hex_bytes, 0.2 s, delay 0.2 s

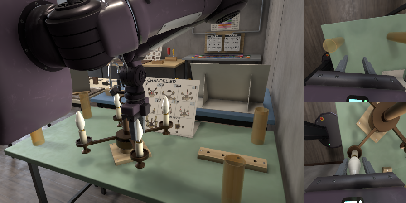R -68 341 642, 0 100 2, 42 -2 91, 45. L -542 290 1014, 0 100 0, 60 0 80, 46. Base. Camera 1308, -2 33 94, 100 5 0

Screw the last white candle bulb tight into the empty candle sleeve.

800800800800800800C57800800800800800800942800800800
